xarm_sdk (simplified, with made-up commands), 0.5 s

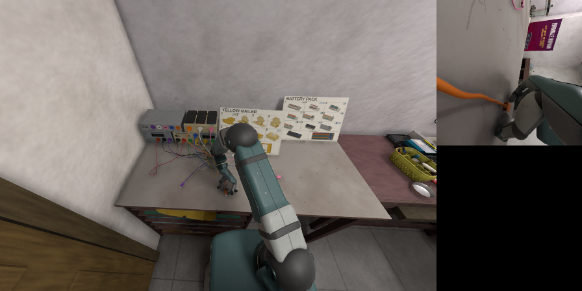R 362 150 2, -65 27 -71, -42 -91 4, 19, tips 17 21 106, 17 66 108, 7 44 74. Base. Camera 19 176 757, 68 3 -74, 4 -100 0
arm.set_servo_cartesian([361.9, 150.0, 2.3, 176.6, 44.7, -27.5])
arm.set_gripper_position(168)
arm.move_thumb(17.5, 21.2, 105.9)
arm.move_index(17.3, 66.4, 107.9)
arm.move_middle(6.6, 43.9, 73.7)
base.move(0.0, 0.0, 0.0)

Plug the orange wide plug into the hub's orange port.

arm.set_servo_cartesian([358.4, 151.9, -0.8, 176.4, 44.8, -27.2])
arm.set_gripper_position(65)
arm.move_thumb(17.2, 29.3, 106.2)
arm.move_index(18.0, 57.3, 107.9)
arm.move_middle(6.6, 44.0, 73.7)
